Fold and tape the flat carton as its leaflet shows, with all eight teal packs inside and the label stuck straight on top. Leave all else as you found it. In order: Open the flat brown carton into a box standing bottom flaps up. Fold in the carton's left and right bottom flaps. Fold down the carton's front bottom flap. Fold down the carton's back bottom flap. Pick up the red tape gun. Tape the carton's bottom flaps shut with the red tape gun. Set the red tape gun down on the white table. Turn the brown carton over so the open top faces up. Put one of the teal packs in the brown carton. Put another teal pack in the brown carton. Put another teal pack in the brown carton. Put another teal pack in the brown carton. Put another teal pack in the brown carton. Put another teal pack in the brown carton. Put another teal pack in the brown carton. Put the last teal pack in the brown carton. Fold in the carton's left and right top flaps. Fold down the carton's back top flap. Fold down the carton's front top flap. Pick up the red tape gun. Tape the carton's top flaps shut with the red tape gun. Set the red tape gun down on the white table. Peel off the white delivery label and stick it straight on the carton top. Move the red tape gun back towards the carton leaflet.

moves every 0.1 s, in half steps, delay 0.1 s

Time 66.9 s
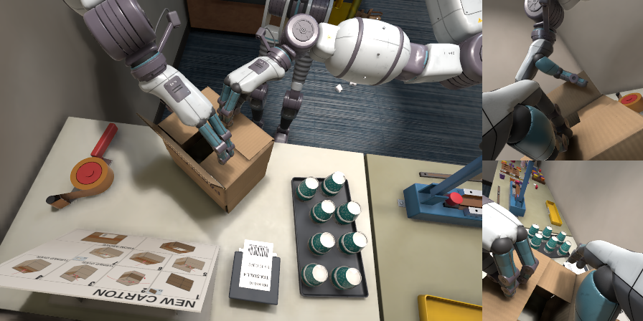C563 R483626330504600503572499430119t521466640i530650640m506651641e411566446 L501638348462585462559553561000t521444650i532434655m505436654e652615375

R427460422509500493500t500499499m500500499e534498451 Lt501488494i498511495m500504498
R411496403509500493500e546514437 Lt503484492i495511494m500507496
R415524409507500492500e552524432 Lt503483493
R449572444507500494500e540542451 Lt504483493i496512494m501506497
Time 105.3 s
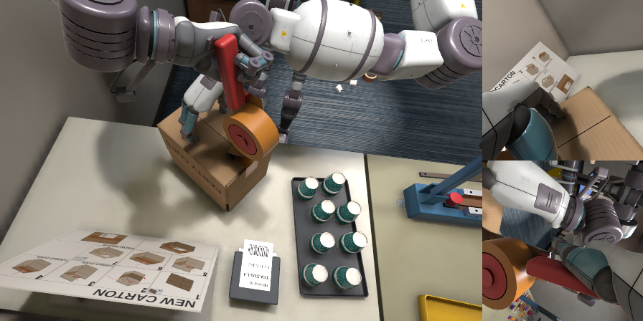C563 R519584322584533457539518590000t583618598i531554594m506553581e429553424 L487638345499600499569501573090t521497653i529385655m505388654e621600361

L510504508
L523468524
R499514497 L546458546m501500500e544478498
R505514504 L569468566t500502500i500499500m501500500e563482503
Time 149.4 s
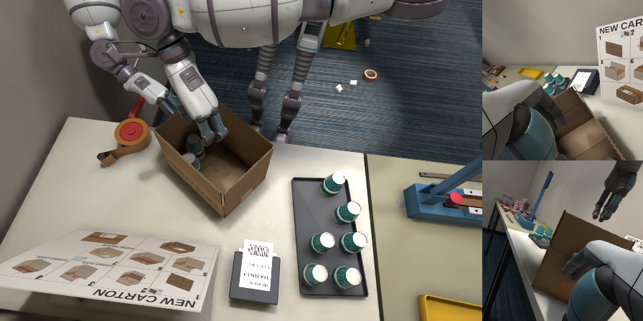C563 R455679379541589482561458432110t522493653i530623655m506624654e395577491 L486631334497600501430497571054t521479653i530405655m506405655e580555359

L636502476507498498500e622458485
L633504479507498498500e627478489
L635508480e629494495
L634500477504498500500e628492503
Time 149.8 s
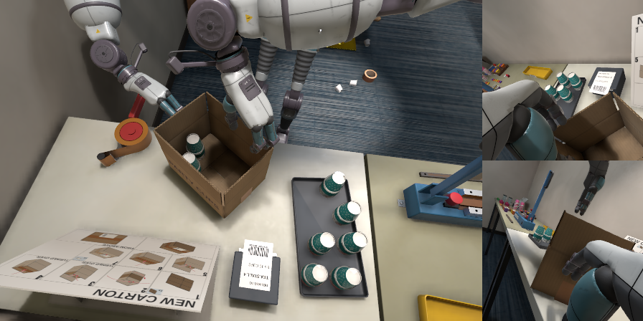C563 R455679379541589482561459432110t522493653i530623655m506624654e395577491 L514631330497600505429494570055t521480653i530404655m506404655e606547356

L634502477506498500500e627494511
L633506479e625498517
L631504478504498500500e622498522
L630510480505498498500e618504527
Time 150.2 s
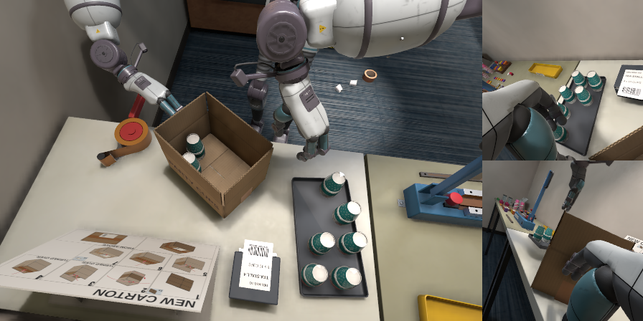C563 R455679379541589482561458432110t522493653i530623655m506624654e395576491 L542632325496600507428492569055t521480653i530404655m506404655e633545358

L626522479505500498500e611510530
L619538480504500500500e603530534
L603572484
L578598488
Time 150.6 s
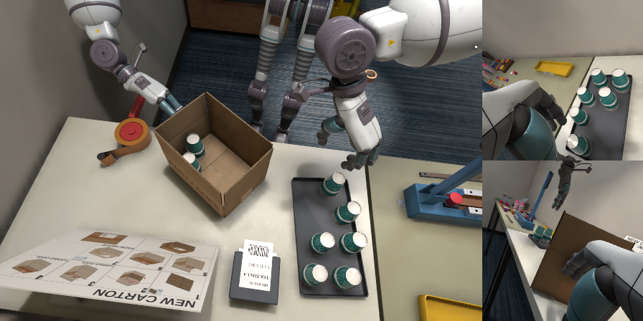C563 R455679379541589482561459432110t522493653i530623655m506624654e395577491 L568636321496599511428490569055t521480653i530404655m506404655e656548364

L545622494e517556505
L519620497e493552495
L503578499
hold
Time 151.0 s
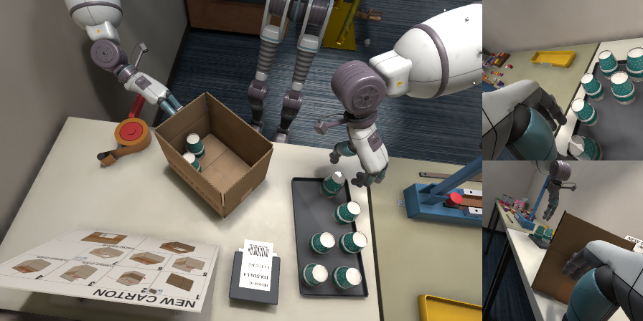C563 R456679379541589482561459432110t522493653i530623655m506624654e395576491 L580659320497599512428489568055t521480653i530404655m506404655e663560366

L500500500
L501500503
hold
hold
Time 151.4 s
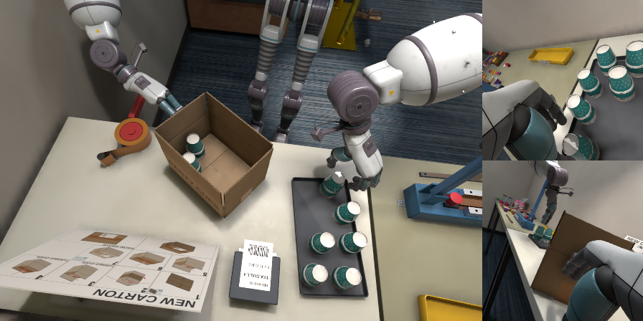C563 R455679379541589482561459432110t522493653i530623655m506624654e395576491 L580663320496599511428490569055t521480653i530404655m506404655e662561366

hold
L501500498
hold
hold
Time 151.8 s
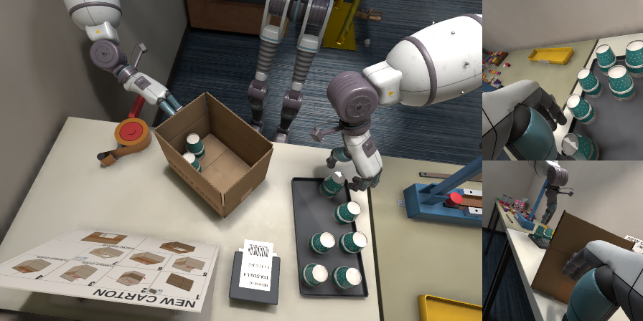C563 R455679379541589482561459432110t522493653i530623655m506624654e395576491 L580663319497599511428490569055t521480653i530404655m506404655e662561366

hold
L500500500
L500514500
L500540500
L502558501t500495500i500504500m500504500
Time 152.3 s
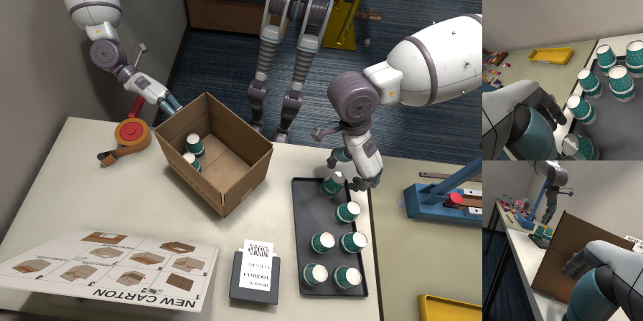C563 R455679379541589482561459432110t522493653i530623655m506624654e395576491 L580663319496599511428490569055t521480653i530404655m506404655e662562366

L501556498500498500500t500492500i500507500m500507500e486522492
L501540498t500489500i500510500m500510500
L498522499500500500500t500499500i500501500m500501500
L500506500t500497499i500502499m500500499
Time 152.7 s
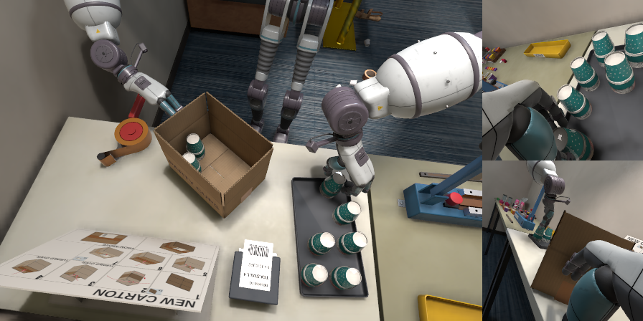C563 R455679379541589482561459432110t522493653i530623655m506624654e395577491 L580675319497599512427490568042t521473653i530410655m506411655e659567364

L501506503t501492498i500504499m500500499
Lt501491498i499506499m500502499
L501498498
L501466498t501492499i500506499m500503500
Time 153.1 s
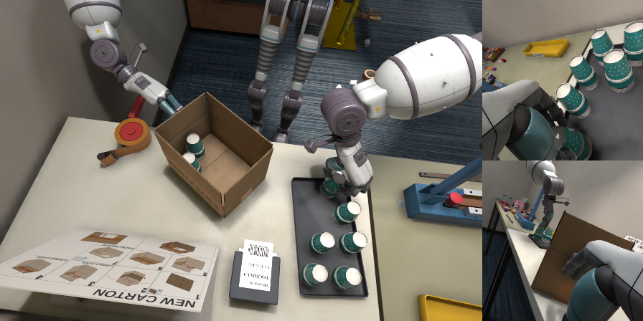C563 R455679379541589482561459432110t522493653i530623655m506624654e395577491 L580675319497599511428490568040t521472653i530411654m506411654e659567364

L500414500i500506499e520458508
L498370499e525438512
L498358499e525434514
L495364502e517440511
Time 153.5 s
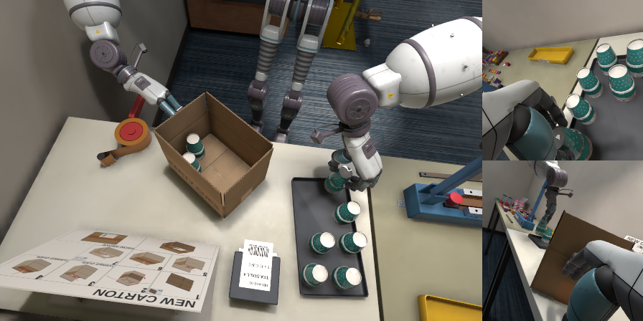C563 R455679378541589482561458433110t522493653i530623655m506624654e395576491 L580660319496599511427490568039t521471653i530411654m505412654e663560366

L483366504t501492499i500507499m500503499e506442507
L463374511503498499500e484444498
L436384520e458446488
L408408531501498498500e428454476
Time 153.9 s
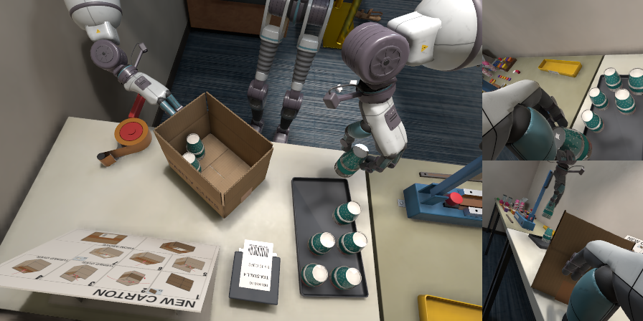C563 R456679379541589482561459432110t522493653i530623655m506624654e395577491 L577632320496599511427489568038t521471653i530412654m505412654e665548367

L388436538501498498500e407468468
L374464541e388468467
L371486544e375458473
L369494543500498500500e371464478
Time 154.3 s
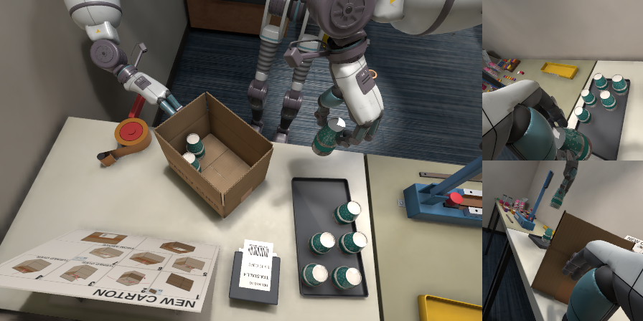C563 R455679379541589482561459432110t522493653i530623655m506624654e395577491 L555618328496599511426490566038t521471653i530412655m505412654e647540362

L370500546e368468485
L372502547502498501500e365468492
L371496544500498500500e369474500
L370502546500496500500e370496503
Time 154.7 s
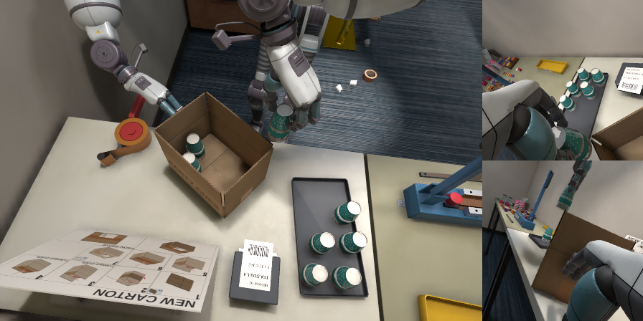C563 R455679379541589482561459432110t522493653i530623655m506624654e395577491 L528618337496599511425490566038t521471653i530412655m505412654e619532358

L370504546e372506508
L371502544e368480524
L371500544e369478533
L398498535499500502500e401490528
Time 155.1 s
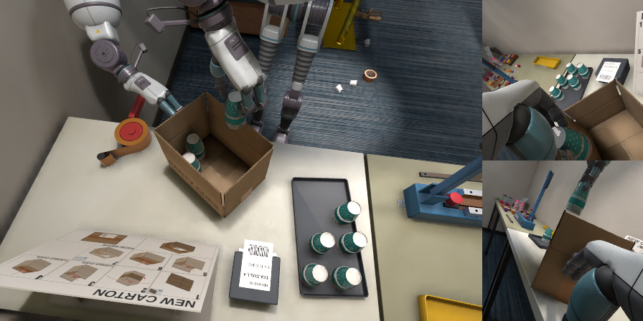C563 R455679379541589482561459432110t522493653i530623655m506624654e395577491 L501618346497599512424490564038t521471653i530412655m505413654e591531361

L449502521
hold
hold
hold
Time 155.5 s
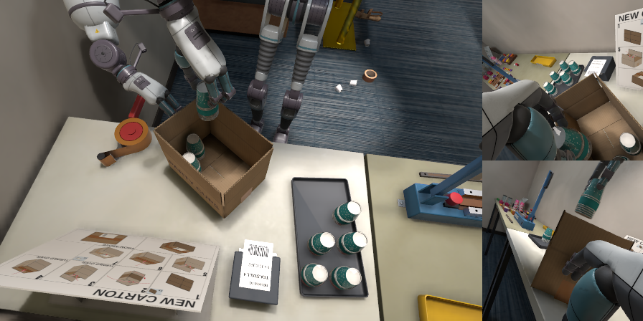C563 R455679379541589482561458432110t522493653i530623655m506624654e395576491 L487618352497599511424490564038t521471653i530412655m505413654e577530364

hold
hold
hold
L500498500
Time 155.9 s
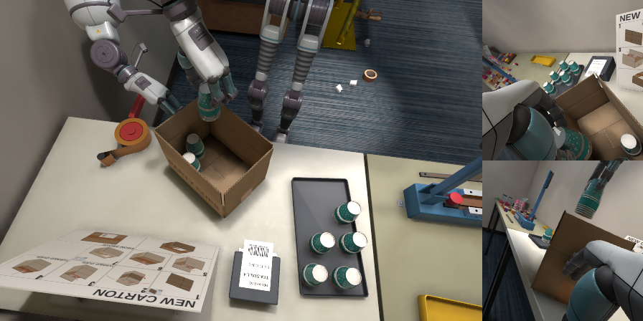C563 R455679379541589482561459432110t522493653i530623655m506624654e395576491 L488618351496599511424489564038t521471653i530412655m505413654e578530364

hold
hold
hold
L501556509
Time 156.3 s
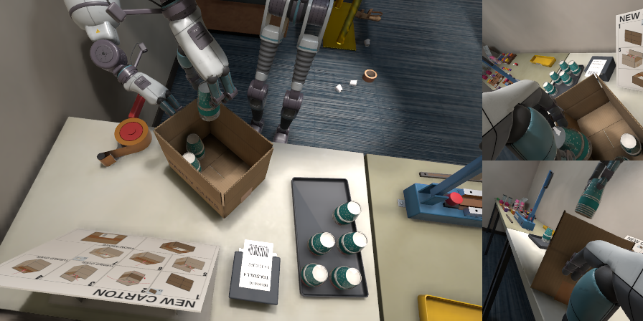C563 R455679379541589482561459432110t522493653i530623655m506624654e395576491 L488618351496599511424489564038t521471653i530412655m505413654e578530364

L502610518e485558490
L505644521e478576489
L503634514e480572492
L503632510e480576496
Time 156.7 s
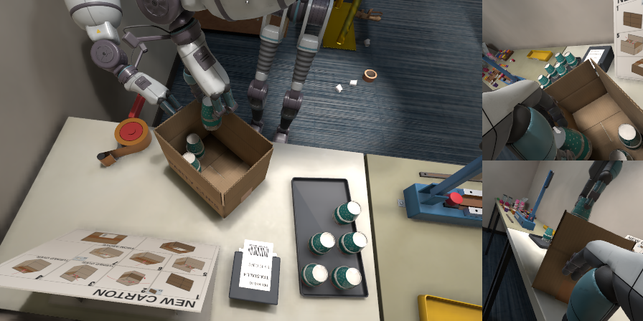C563 R455679379541589482561459432110t522493653i530623655m506624654e395577491 L488636354496599512424490564038t521471653i530412655m505413654e575539363

L503634508e477580498
L500614504e480568503
L500600504e491578501
L500572500e505576498
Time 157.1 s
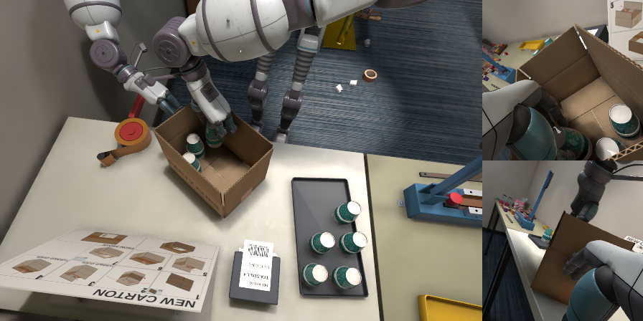C563 R455679379541589482561459432110t522493653i530623655m506624654e395577491 L489663356496599512424490564038t521471653i530412655m505413654e570555362

L502554501t500494499i500505499e505560498
L501528498t500498500i500502500m500501500
L500510500t500501500i500499500m500499500
L500502500
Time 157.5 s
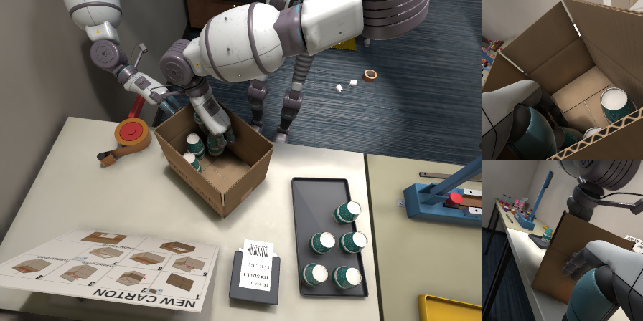C563 R455679379541589482561459432110t522493653i530623655m506624654e395577491 L489674355496599512424489564038t521471653i530412654m505413654e571567362

Lt501501500i500499500m500498500
L500496500i500499500
L501484498t500503500i500497500m500496500
L501440498t500503500i500496500
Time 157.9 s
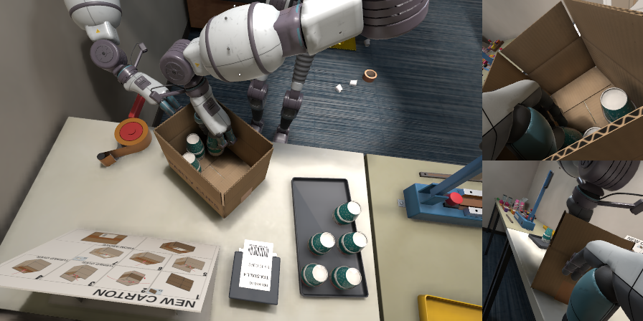C563 R455679379541589482561459432110t522493653i530623655m506624654e395577491 L489674356496599511424490564042t521473653i530410655m505411654e571567362

L500392496t500503500m500498500e517432494
L497364490i500499500e519416497
L498366484e520418499
L503372475e524426499
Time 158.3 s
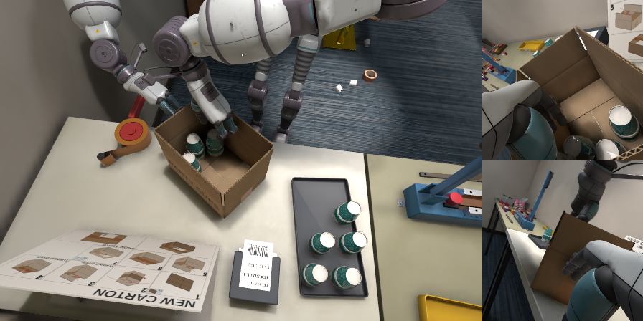C563 R455679379541589482561458433110t522493653i530623655m506624654e395576491 L488656354496599511424490564048t521476653i530407655m505408654e574555361

L513382462t500502500i500499500m500498500e533432498
L543416440500502500500t500504500i500498500m500496500e555450491
L573456419498504499500e579468486
L594488408498508499500e591484482
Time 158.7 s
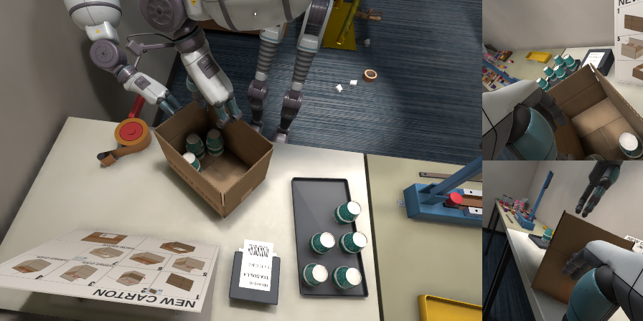C563 R455679379541589482561458433110t522493653i530623655m506624654e395576491 L492632347496599511424490565051t521478653i530406655m505406654e582541360

L597500405496512499500e594490485
L597504405494512498500e592492489
L594502408494512500500e590492495
L595506411494514500500e589496496
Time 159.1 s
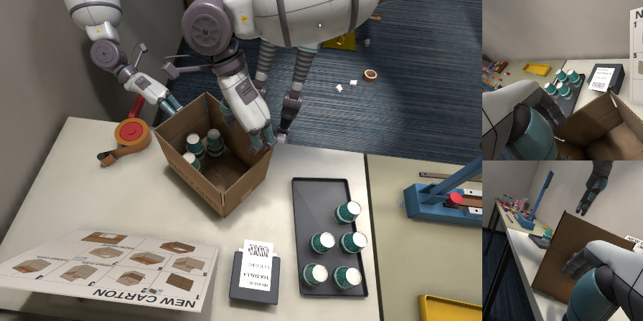C563 R456679379541589482561459433110t522493653i530623655m506624654e395576491 L512631327497600509429492570055t521480653i530405655m505404654e601539357

L596504409494514500500e586496499
L598506408494512498500e583500502
L597504405494512500500e578500505
L595502406494514500500e577502506
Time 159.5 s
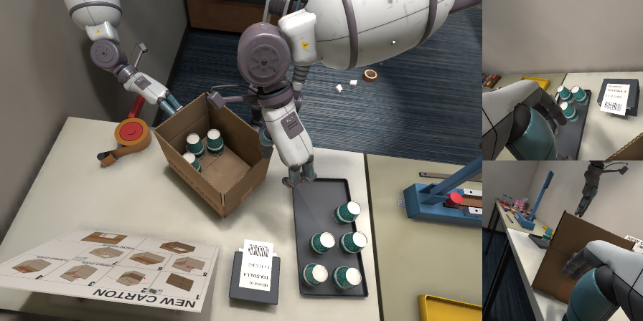C563 R455679379541589482561459432110t522493653i530623655m506624654e395577491 L532632308499600506436495577055t521480653i530405655m505404654e619538357

L596508409494514500500e572508507
L593522412494512500500e566518507
L587538414494512500500e554526506
L575574429e534542500
